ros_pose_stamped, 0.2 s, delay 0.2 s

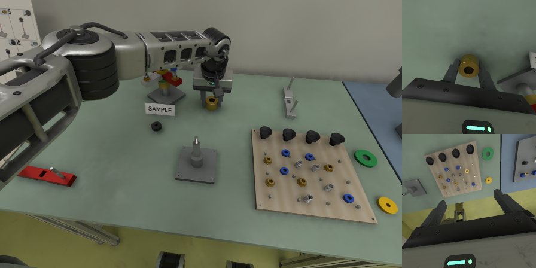R 358 -298 1087, 0 0 -100, 0 -100 0, 110. L 592 29 826, 14 0 -99, 0 100 0, 42. Base. Camera 116 9 1246, 62 7 -78, 12 -99 0
right_pose: {position: {x: 0.3585, y: -0.2980, z: 1.0873}, orientation: {x: -1.000, y: 0.000, z: 0.000, w: 0.000}}
right_gripper: {position: 0.1100}
left_pose: {position: {x: 0.5919, y: 0.0290, z: 0.8264}, orientation: {x: -0.001, y: 0.998, z: 0.000, w: 0.069}}
left_gripper: {position: 0.0423}
base: {forward: 0.0000, left: 0.0000, turn_left: 0.000}

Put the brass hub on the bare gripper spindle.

right_pose: {position: {x: 0.3579, y: -0.2978, z: 1.0878}, orientation: {x: -1.000, y: 0.000, z: 0.000, w: 0.000}}
left_pose: {position: {x: 0.5287, y: 0.0341, z: 0.8837}, orientation: {x: -0.002, y: 0.998, z: 0.000, w: 0.071}}
left_gripper: {position: 0.0323}
base: {forward: -0.0001, left: 0.0000, turn_left: 0.000}
